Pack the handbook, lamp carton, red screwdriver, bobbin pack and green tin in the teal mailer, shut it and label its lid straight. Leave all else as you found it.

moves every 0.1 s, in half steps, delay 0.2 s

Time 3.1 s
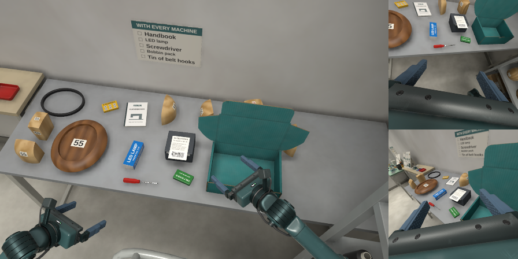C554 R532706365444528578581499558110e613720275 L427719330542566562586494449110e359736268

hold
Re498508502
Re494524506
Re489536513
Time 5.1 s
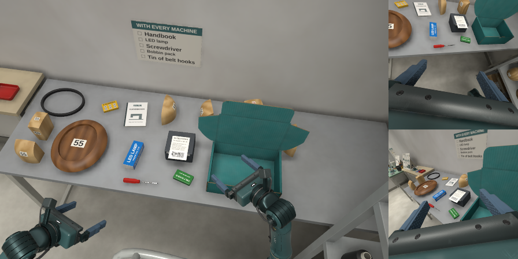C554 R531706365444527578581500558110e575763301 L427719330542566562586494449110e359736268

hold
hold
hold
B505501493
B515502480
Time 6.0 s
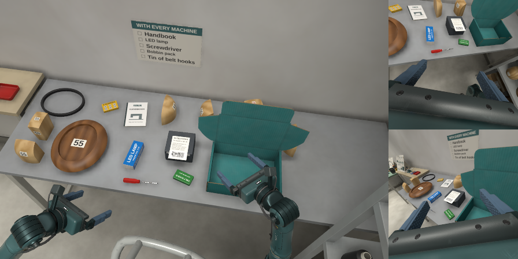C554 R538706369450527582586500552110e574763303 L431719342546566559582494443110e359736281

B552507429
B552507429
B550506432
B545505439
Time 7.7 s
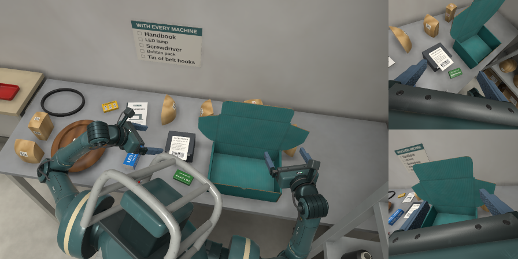C554 R578706379487527595599500513110e585763304 L469719397566566536552494415110e380736374

L463554585498466504500
L462558587498466504500
L460558587498464504500
L458558587500464504500
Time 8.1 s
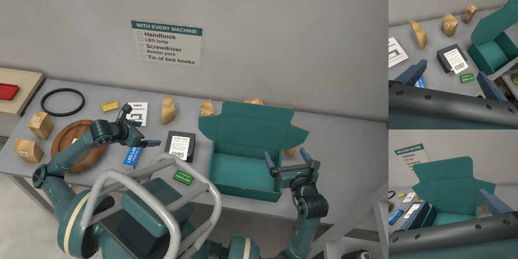C554 R578706379487527595599500513110e585763304 L463729412556568547568494427110e376739369

L458558587500464504500
L459560585498464504500
L459558585498464502500
L459556585498466504500
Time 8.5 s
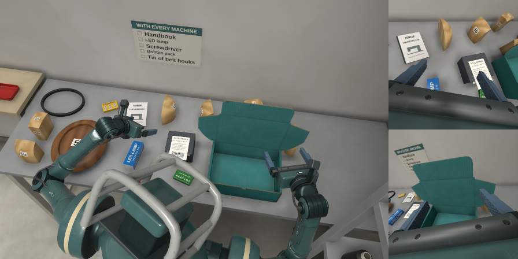C554 R578706379487527595599500513110e585763304 L454742431540570559585495448110e376742366

L459558585498466504500
L459558585500464504500
L459558583500464504500
L461556581498466502500
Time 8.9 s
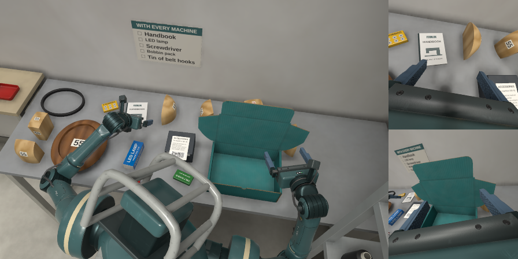C554 R578706379487527595599500513110e585763304 L444756452520572566597497474110e383747369

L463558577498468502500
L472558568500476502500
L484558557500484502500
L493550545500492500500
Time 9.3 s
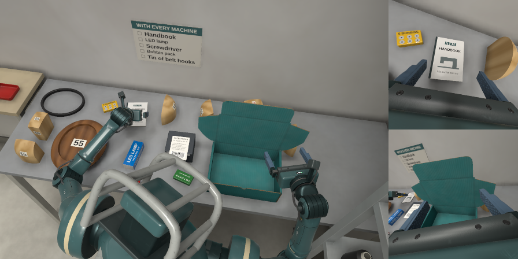C554 R578706379487527595599500513110e585763304 L437767467503573568600499496110e390750373

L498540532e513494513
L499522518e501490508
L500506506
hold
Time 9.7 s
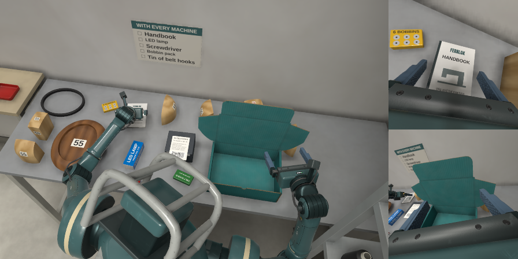C554 R578706379487527595599500513110e585763304 L435779478498573568600500503110e396750377

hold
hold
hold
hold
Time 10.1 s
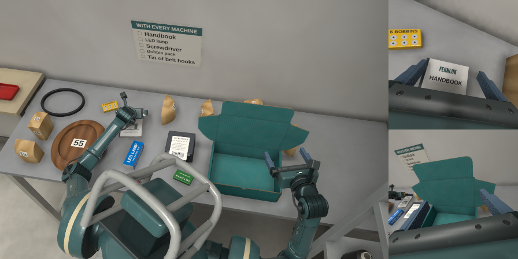C554 R578706379487527595599500513110e585763304 L435779478498573568600500503110e396749377

L498498476
L495496452
L490494441500502500500
L492494438
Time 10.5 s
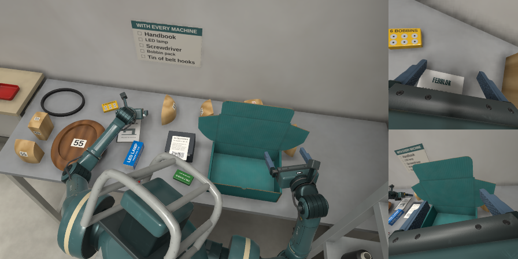C554 R578706379487527595599500513110e585763304 L435779476498573568600500503110e395750376

L492496438500502500500
L492496440
L494496446500502502500
L495496456
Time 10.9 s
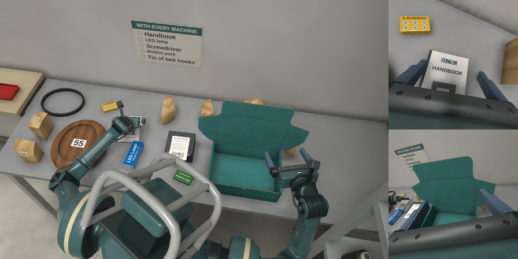C554 R578706379487527595599500513110e585763304 L433778463499573568600500502110e385751368

L496498476
hold
hold
L501516516
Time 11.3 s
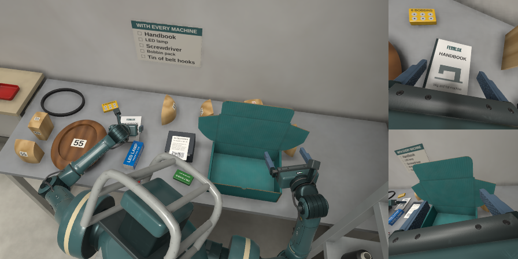C554 R578706379487527595599500513110e585763304 L431777453499573569600500501110e379750363

L500532528
L500536528
L499526520
L499514510
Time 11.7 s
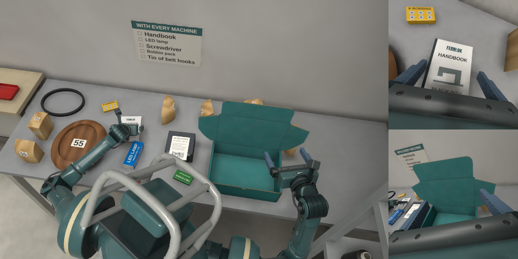C554 R578706379487527595599500513110e585763304 L432782457499573568600500501110e382752364

L500514502
hold
L500514500498500496500
L500510500
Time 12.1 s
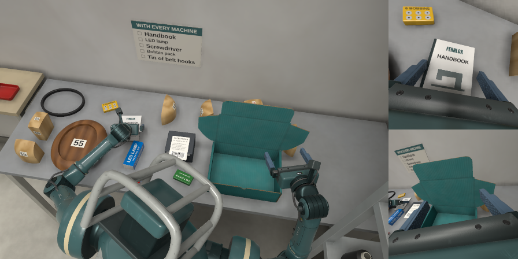C554 R578706379487527595599500513110e585763304 L432783459498572569600501501110e383752365

L502492496
L501474490
L501468482
L500478472500502500500
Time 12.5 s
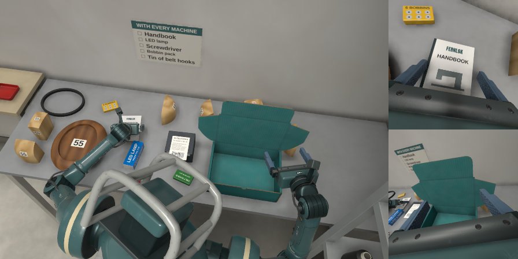C554 R578706379487527595599500513110e585763304 L432781458499573568600500502110e382751365

L501492480
hold
L500500500
hold
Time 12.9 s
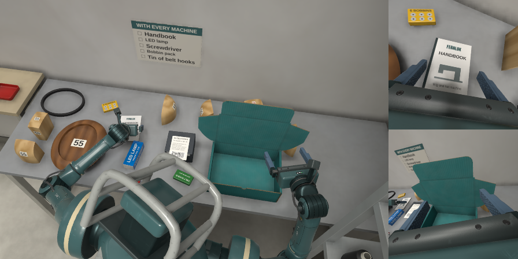C554 R578706379487527595599500513110e585763304 L432778454499573568600500501110e380750363

L500502502
L499516516
L498530528
L500532528
L499526520500498498500
L499514508
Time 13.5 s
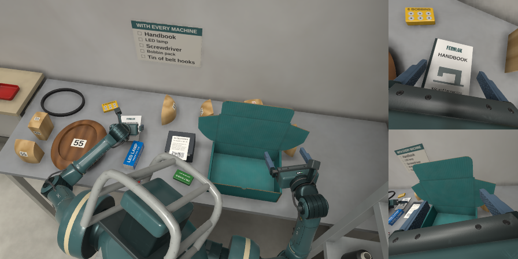C554 R578706379487527595599500513110e585763304 L431781457499573568600500501110e382751364

L500514500
hold
hold
L502492496
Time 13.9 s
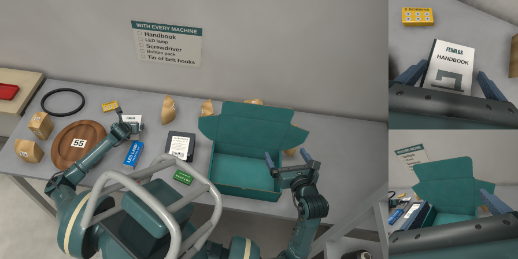C554 R578706379487527595599500513110e585763304 L431783460498572569600501502110e384752365

L501474490
L501468480500502498500
L500478470
L499492480
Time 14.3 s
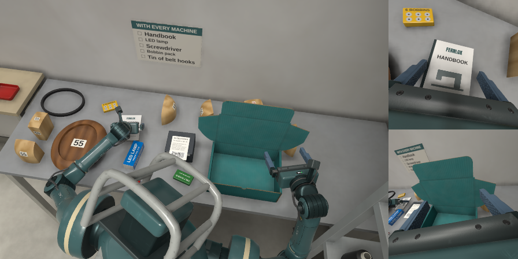C554 R578706379487527595599500513110e585763304 L431780459499573568600500502110e383751365

L500498494
hold
hold
L501516514
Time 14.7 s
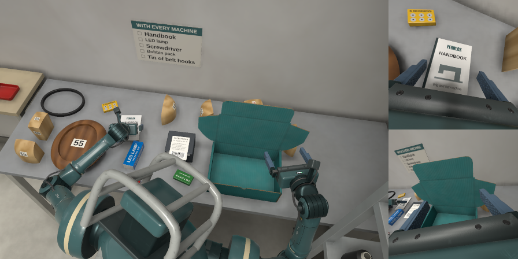C554 R578706379487527595599500513110e585763304 L431778455500573568600500501110e380750364

L500530528
L500532528
L499526520
L501516508
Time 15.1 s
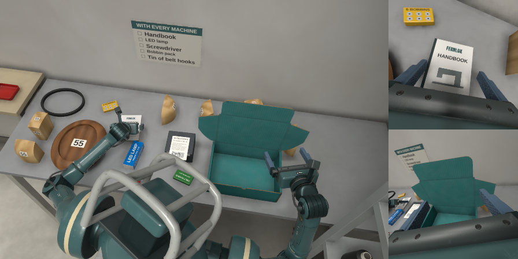C554 R578706379487527595599500513110e585763304 L432782459500573568600500501110e382751364

hold
hold
L502492496
L501472490
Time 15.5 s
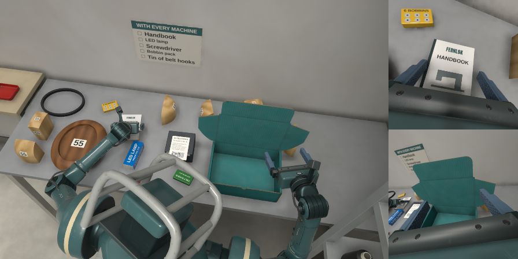C554 R578706379487527595599500513110e585763304 L431783461499572569600501501110e384752365

L501466480
L500480470
L499492480
hold
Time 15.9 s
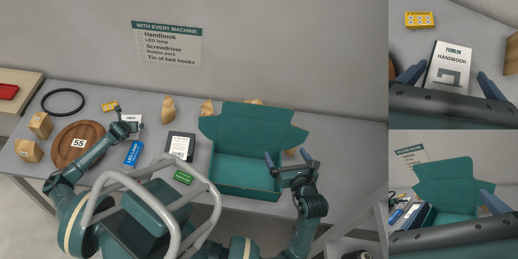C554 R578706379487527595599500513110e585763304 L432778458499573568600500501110e382751365

L500500500
hold
L500502502
L499516514
L500530528
L502532528
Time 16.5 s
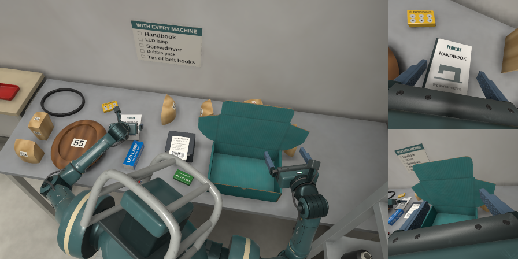C554 R578706379487527595599500513110e585763304 L431778456500573568600500501110e381750364

L499526518
L499516508
hold
hold
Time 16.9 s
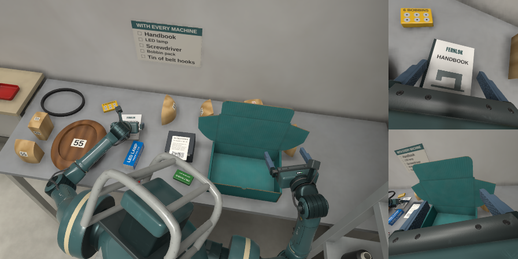C554 R578706379487527595599500513110e585763304 L431783461499572569600500501110e384752366

L500492498
L497474492
L495466478
L494478468500502498500
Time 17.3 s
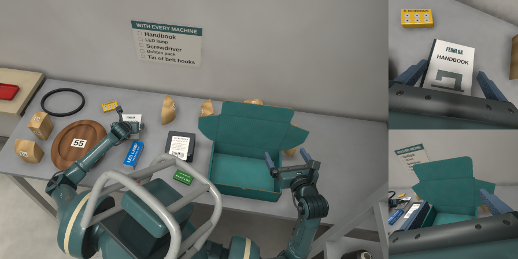C554 R578706379487527595599500513110e585763304 L431783461499573569600501501110e384752366

L495492478
hold
L500500500
hold
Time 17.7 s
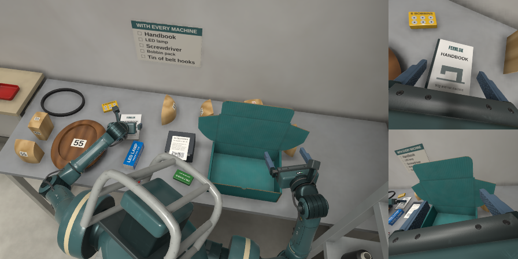C554 R578706379487527595599500513110e585763304 L430778456500573569600500500110e380750364

L500502502
L499516516
L498530528
L498532526
L499526518
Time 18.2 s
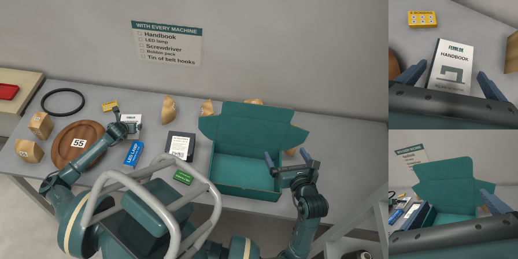C554 R578706379487527595599500513110e585763304 L430779458500573568600500500110e380750364

L501514510
hold
hold
hold
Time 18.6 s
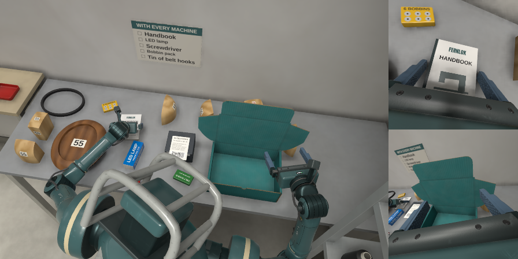C554 R578706379487527595599500513110e585763304 L430784462500573568600500500110e383752365

hold
L500500500500500500488
hold
hold
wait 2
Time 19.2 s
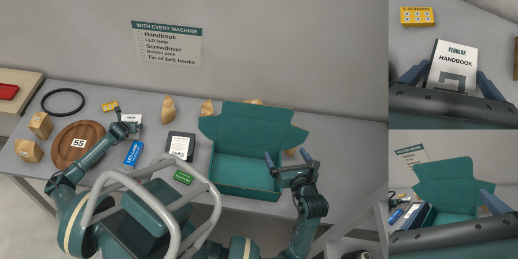C554 R578706379487527595599500513110e585763304 L430784462500573568600500500105e383752365

L500500500500500500493
L500500500500500500504
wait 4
L500472498
L504442496500502500500
L513420487500510500500
L525416476500520500500
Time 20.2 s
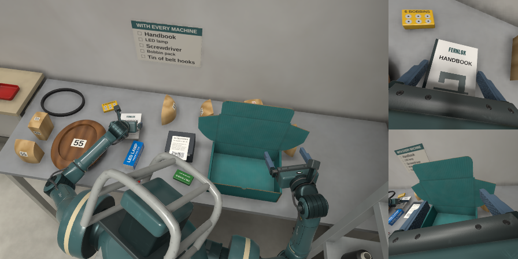C554 R578706379487527595599500513110e585763304 L430781462500573568600500500104e383751365

L536418466500530500500
L543426459500536500500
L551436457500538500500
L561452454500538500500
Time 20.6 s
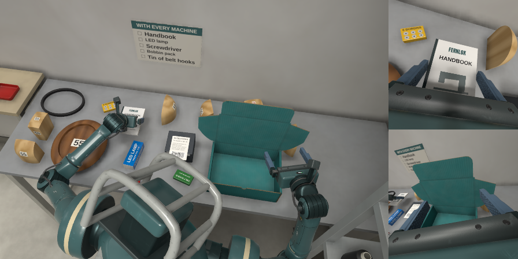C554 R578706379487527595599500513110e585763304 L436763456512573567599500483104e379745367

L571466451500538500500
L577478451500538500500
L585490450500538498500
L589498452500538498500
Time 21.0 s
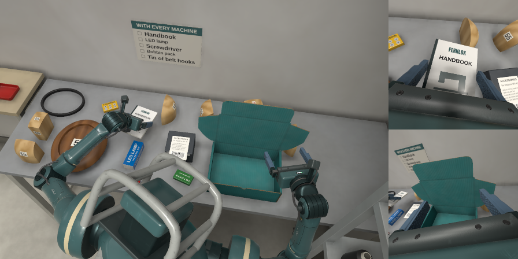C554 R578706379487527595599500513110e585763304 L450754445530573561590501456104e377741368

L593506450500538500500
L597510448500538500500
L597510444500538500500
L592508438500538500500
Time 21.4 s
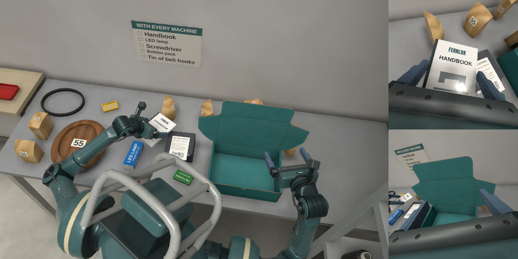C554 R578706379487527595599500513110e585763304 L469754434546573550573500432104e383744372

L588506430500538500500
L583502422498536498500
L573494415498534498500
L566490411500534500500
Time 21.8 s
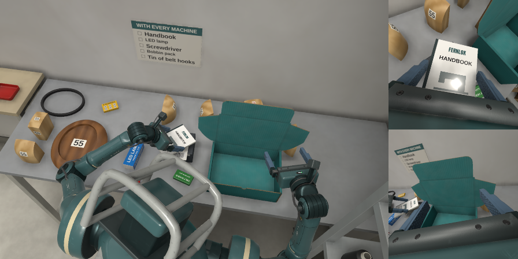C554 R578706379487527595599500513110e585763304 L491755418560573533548500412104e395748377

L577490423500532500500
L590494442500530500500
L602498461500528500500
L607500477500526498500
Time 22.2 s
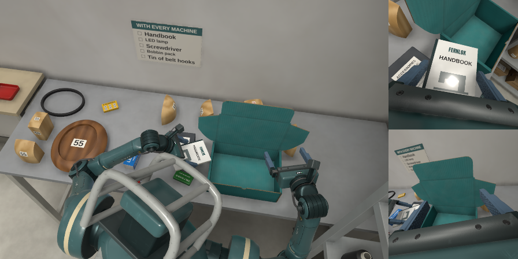C554 R578706379487527595599500513110e585763304 L506754403565573519528500404104e402750379

L610502489498524498500
L610504495498522498500
L608504499500520498500
L608504503500520498500
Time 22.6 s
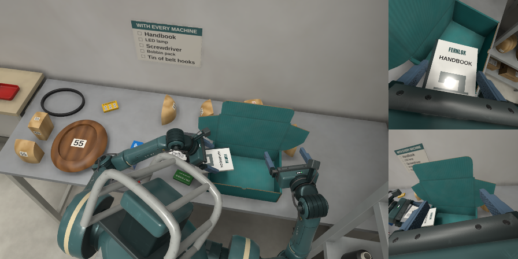C554 R578706379487527595599500513110e585763304 L529754398568573506509500400104e423749385

L606504503500520498500
L604504503500520498500
L586504504502516498500
L562502504502510500500
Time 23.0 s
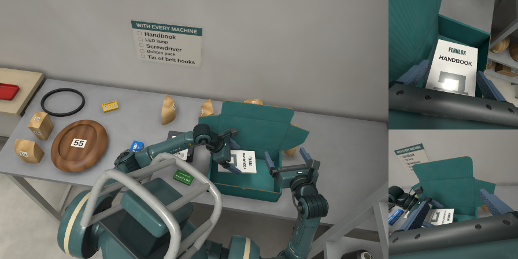C554 R578706379487527595599500513110e585763304 L553755397568573494492500400104e444744386

L532502502500504500500
hold
L498500504500500498500
hold
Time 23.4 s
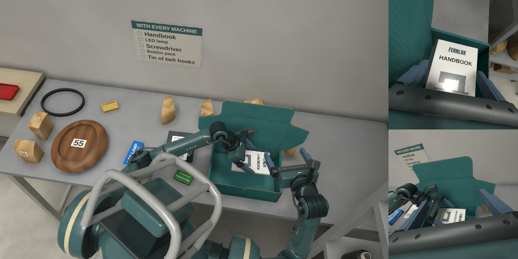C554 R578706379487527595599500513110e585763304 L564756397567573490485500401104e457738384

hold
L502528498e501518490
L502558494500502500500
L503580492
